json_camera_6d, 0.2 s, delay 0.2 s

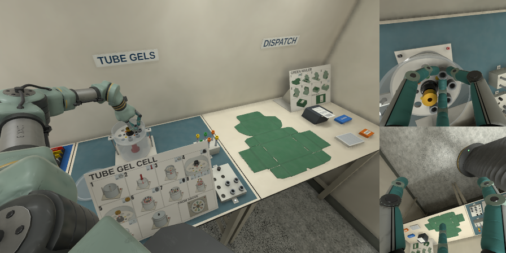R 541 217 59, 0 76 65, -84 -35 41, 142, tips 0 -82 147, 71 41 147, -71 41 147. L -286 -4 827, 16 57 81, 72 -62 30, 17, tips 0 16 147, 14 -8 147, -14 -8 146. Base. Head 33 40. Camera 1549, 0 -76 -65
{"right": {"position": [0.541, 0.217, 0.059], "rotation": [-0.542, 0.543, -0.642, -0.841, -0.350, 0.413], "gripper": 0.142, "thumb": [0.000, -0.082, 0.147], "index": [0.071, 0.041, 0.147], "middle": [-0.071, 0.041, 0.147]}, "left": {"position": [-0.286, -0.004, 0.827], "rotation": [-0.672, -0.534, 0.514, 0.723, -0.625, 0.296], "gripper": 0.017, "thumb": [0.000, 0.016, 0.147], "index": [0.014, -0.008, 0.147], "middle": [-0.014, -0.008, 0.146]}, "base": [0.000, 0.000, 0.000], "head": [0.572, 0.701]}

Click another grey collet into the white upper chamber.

{"right": {"position": [0.541, 0.216, 0.059], "rotation": [-0.542, 0.542, -0.643, -0.841, -0.350, 0.413], "gripper": 0.142, "thumb": [0.000, -0.082, 0.147], "index": [0.071, 0.041, 0.147], "middle": [-0.071, 0.041, 0.147]}, "left": {"position": [-0.287, -0.004, 0.828], "rotation": [-0.671, -0.534, 0.514, 0.723, -0.624, 0.296], "gripper": 0.025, "thumb": [0.000, 0.020, 0.146], "index": [0.018, -0.010, 0.146], "middle": [-0.018, -0.010, 0.146]}, "base": [0.000, 0.000, 0.000], "head": [0.571, 0.700]}
